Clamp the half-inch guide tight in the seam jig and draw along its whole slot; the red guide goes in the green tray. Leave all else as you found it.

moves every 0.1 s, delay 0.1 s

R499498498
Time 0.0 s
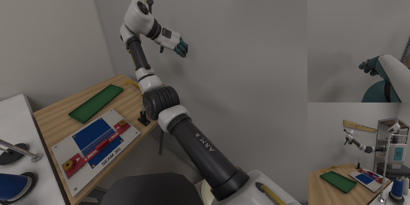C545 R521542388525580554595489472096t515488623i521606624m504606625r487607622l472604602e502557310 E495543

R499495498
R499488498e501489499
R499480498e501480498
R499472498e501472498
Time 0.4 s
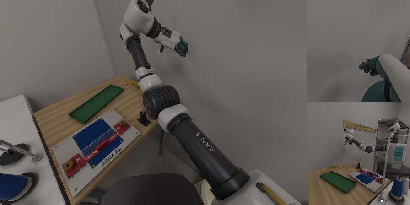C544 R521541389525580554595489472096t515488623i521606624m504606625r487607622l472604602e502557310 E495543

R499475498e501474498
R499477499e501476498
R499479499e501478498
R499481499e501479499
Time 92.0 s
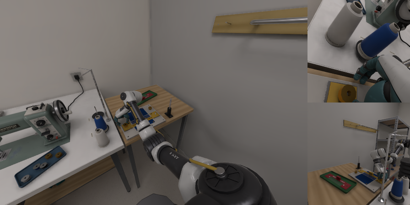C535 R444632377500600501402501479038t508521623i523574626m506574625r490540566l478539559e499606317 E462535

Rt507497501
Rt506499501
Rt506501501
Rt505503500
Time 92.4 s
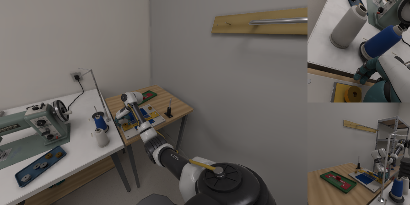C535 R445633376501600501402501479044t513515625i523574626m506574625r490540566l478539559e501609316 E462535

R499498493t504504500
R497498483t504505500
R490499479t503506500
R480499483t502507499
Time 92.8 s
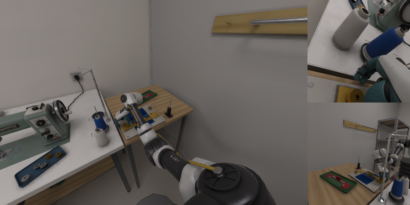C535 R444633372501600501402501479044t517515625i523574626m506574625r490540566l478539559e500610314 E462535

R475498494t500507499
R475498507t499506499
R484498518t497504499
R497498524t497501500
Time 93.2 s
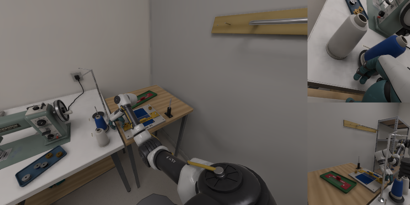C535 R435633373501600500402501479037t518522624i523574626m506574625r490540566l478539559e493606315 E462535

R511498521t498498500
R521498513t498496501
R525498500t499495501
R523498488t500494501
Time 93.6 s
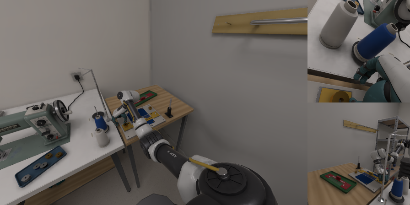C535 R440633379500600500402501479036t514523624i523574626m506574625r490540566l478539559e496603318 E462535

R514499479
R503499473t504497500
R490499475
R479499482t504502500
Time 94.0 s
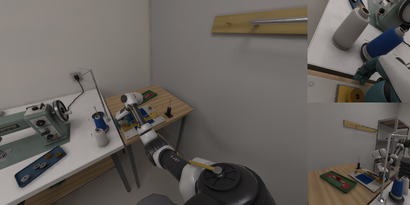C535 R445633372500600501402501479045t513515625i523574626m506574625r490540566l478539559e500610315 E462535

R473499494t503505500
R474498508t501507500
R484498519t498507499
R497498525t493506499
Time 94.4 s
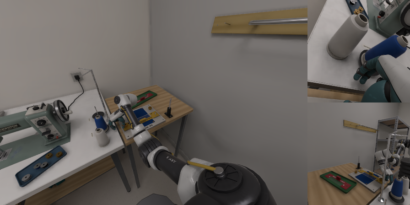C535 R436633372501600500402501479041t521518625i523574626m506574625r490540566l478539559e494609313 E462535

R511499523t494502499
R521498515
R525498501t497497501
R523498488t499496501
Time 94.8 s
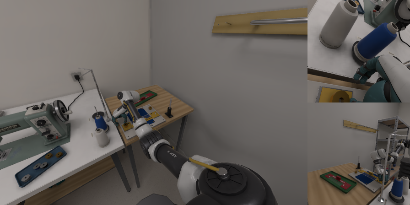C535 R441633379501600500402501479036t513524623i523574626m506574625r490540566l478539559e496603318 E462535

R518499484t501496501
R513500489t505496501
R507500496t505499500
hold
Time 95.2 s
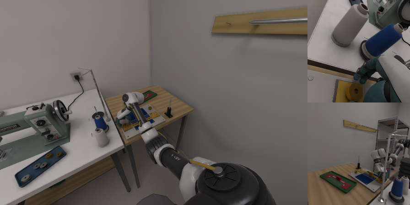C535 R447633376500600501402501479040t514519625i523574626m506574625r490540566l478539559e502609316 E462535

Rt501501500
hold
hold
Rt500505500i500493500m500495500
Rt500505500
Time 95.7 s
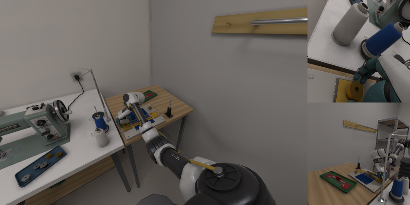C535 R447633376500600501402501479040t515520625i523574626m506574625r490540566l478539559e503609317 E462535

Rt500505500i500493500m500495500
Rt500505500i500493500m501495500
Rt499500500i500498499m501495500
Rm500495500
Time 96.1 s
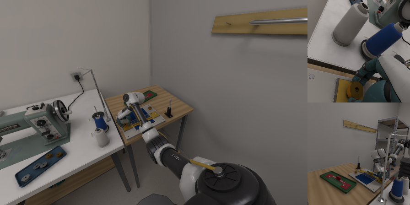C535 R447633376500600501402501479029t515524625i524567626m506568625r490540566l478539559e503609317 E462535

Rt500508498i500493498m500497499
Rt502521495i499487497m499493497r500501498l501500498
Rt502528491i498484496m499490495r500500497
R501498498500501501500t502526492r500500497l501500497
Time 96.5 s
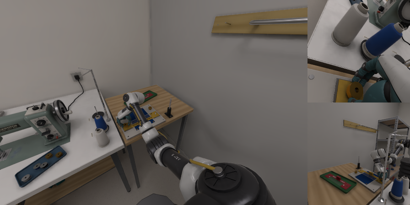C535 R447633376500600501402501479026t515525624i524565626m506566625r490540565l479539559e503609317 E462535

R500498498500508501500m500490496r500500497
R500498499500517500500r500500497l500500498
R500498499500522500500r500500497l500500498
R500498499500523500500
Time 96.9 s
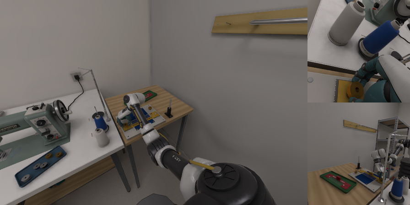C535 R447633376500600500401500489024t514526624i524565626m506565625r490540561l479539556e504612315 E462535

R500498499500523500500t506528491i497483495m499488495r500500497l500501498
R500498499500522500500t508531489i497482494m499486494l500501498
R500498500501515500500t509534486i496481493m499485493r500501498l500501498
Rt510534486l500501498
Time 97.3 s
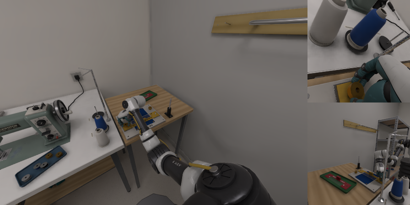C535 R447633376500600500402500521023t511527624i525564626m506566625r491540558l479540553e504617309 E462535

Rr499501499
R500498500r499501499l500501499
hold
R500498500500503499500
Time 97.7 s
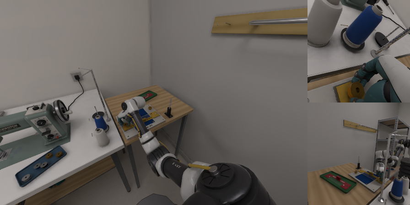C535 R447633376499600500403499526023t512527624i524564626m505565625r490541557l478541551e504618308 E462535

R500498500500508499500t511534486i497480492r500502499
R500498500500511500500
R500498500501513500500
R500498499501511500500
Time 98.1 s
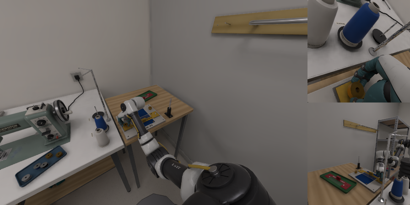C535 R448633376500600500406500534023t512527624i526564626m506565625r490543556l478542551e503618307 E462535

Rt513534486
hold
hold
Rt507518495i497490497m500492497
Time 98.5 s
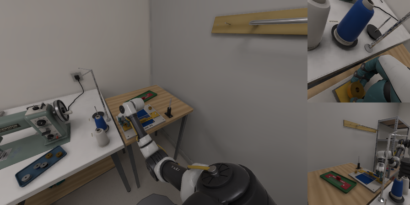C535 R448633376500600500409500542022t512527624i526563626m506565625r490543556l478542551e502620305 E462535

Rt499500500i500499500m500499500
Rt500498500i500502500m500502500
Rt500496500i500504500m500504500
Rt502492500i500511500m500510500r500499502l500499501
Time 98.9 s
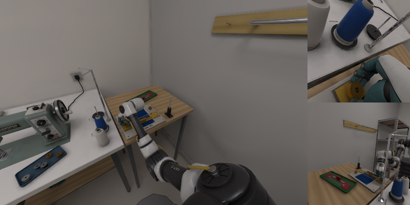C535 R448633376500600500409500542027t511524624i527565626m506567625r490543556l478542551e502620305 E462535

Rt503493500i499511499r500497503l501497503
Rt503497500i497507499m500504500r500499505l500499504
Ri497501500r500499503l500499503
Rr500500502l500501504
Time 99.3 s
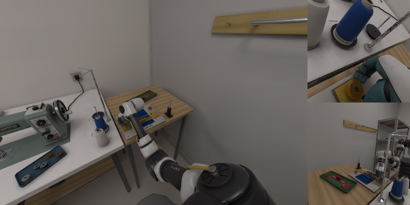C535 R448633376500600500409500543042t514518624i525576625m506575625r490541560l478540554e502620304 E462535

Rt501501500i500498500r500501504l501499504
R500493499r500500504l501499504
R500484499r500500503
R503476503501503501500
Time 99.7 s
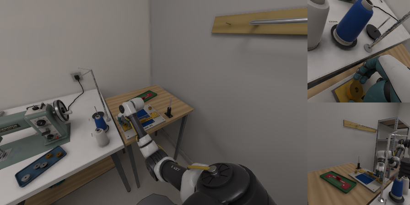C535 R448632376500600500409500543040t515519624i524574625m506575625r490541564l479539559e502619305 E462535

R510474509504508503500r500499501
R517479516506514505500
R521488520507517507500r500499501
R522495522508518507500r500500501
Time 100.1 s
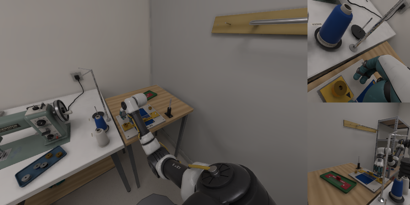C535 R452624381495600506416493554040t515519624i524574625m506575625r490540565l479539559e504619307 E462535

R522498523509518507500
R521499523508518507500
R521499523507518506500
R522499524506519505500
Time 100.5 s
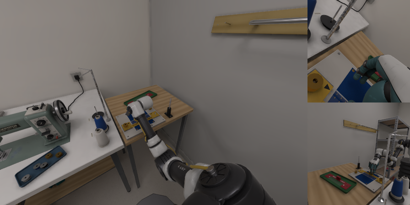C535 R460623392488598519433478571040t515519624i524574625m506575625r490540566l479539559e512622306 E462535

R523499526504520504500
R524498527501521503500
R523498527498521502500
R523498527496521501500
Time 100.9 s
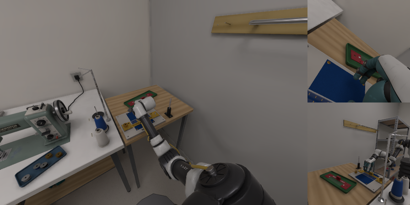C535 R470623403490596525457473586040t515519624i524574625m506575625r490540566l479539559e517622307 E462535

R522498527495520500500
R521497526493519500500
R520497525491518499500
R520497525490518499500
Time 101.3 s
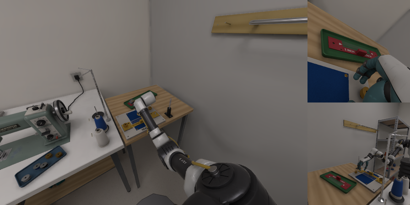C535 R479624414495598518482481596040t515519624i524574625m506575625r490540566l479539559e515616314 E462535

R520498525489518498500
R519500523490517498500
R517504521491515499500
R512508514494511499500
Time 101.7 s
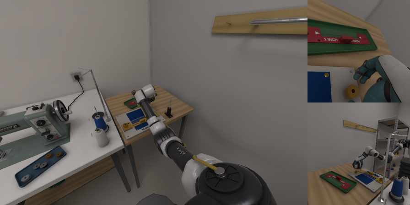C535 R487625424499600503508497600040t515519624i524574625m506575625r490540566l479539559e510601326 E462535

R507510506
R502509500
R500505498500500500500
hold
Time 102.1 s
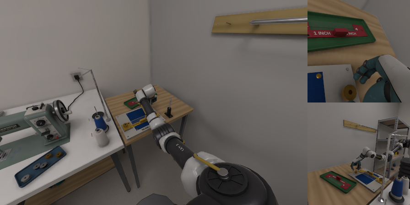C535 R489628426500600500513500599040t515519624i524574625m506575625r490540566l479539559e509599327 E462535

hold
R499503498
R499509498
R499513498
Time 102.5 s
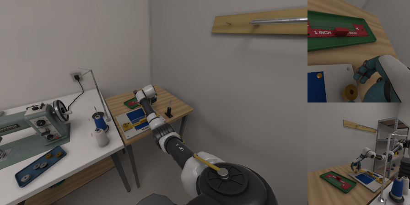C535 R489630426500600500513500599040t515519624i524574625m506575625r490540566l479539559e509599327 E462535

R500512498
R500507498
hold
hold
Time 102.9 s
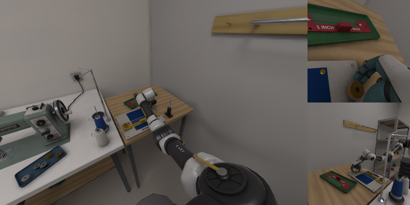C535 R489635426500600500513500599040t515519624i524574625m506575625r490540566l479539559e509601326 E462535

hold
hold
hold
R500497499
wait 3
Rt500505500i500495500m501495500
hold
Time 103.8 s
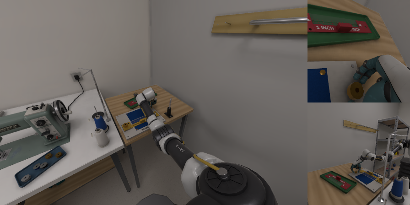C535 R489634426500600500513500599040t515519624i524574625m506574625r490540566l479539559e509601326 E462535

R500498498i500495500m500495500
Rt500504500i500495500m500495500
Ri500495500m500495500
Rt500501500i500495500m500495500
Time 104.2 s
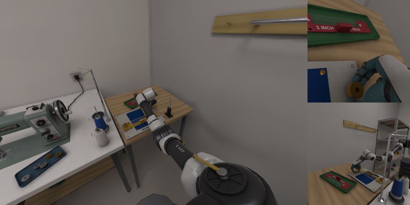C535 R489634426500600500513500599028t515524624i524567625m506568625r490540566l479539559e509601326 E462535

Rt500503499i499499499m500499499
R500498498t501510498i499497499m500498499r500500498l500501499
Rt502516496i499495498m500496498r500500497l501500497
R500496498t502516496i499493498m499494498
R500490498t501515496i499491498m499492497r500500497l501500497
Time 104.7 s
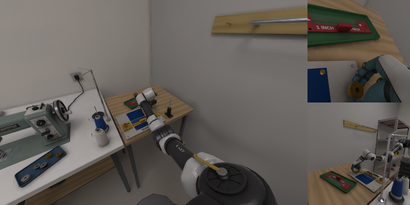C535 R489634426500600500513500599026t515526624i524567625m507567625r490540564l479539558e509601326 E462535

R501483497501499500500r500500497
R505482492501494500500r500500497l500500498
R509487485500488500500m500493498r500500497l500500498
R513492480500484500500
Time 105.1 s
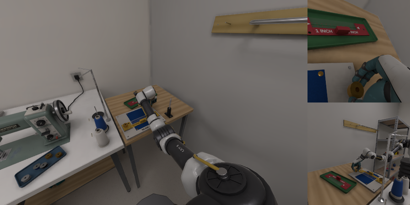C535 R490630425500600501510499600025t515526624i524566625m506566625r490540561l479539555e510601326 E462535

R514495479500482500500r500501497l500501498
R514497479500481500500
R514497479500481500500
R513497479499483500500r499501499l500501499
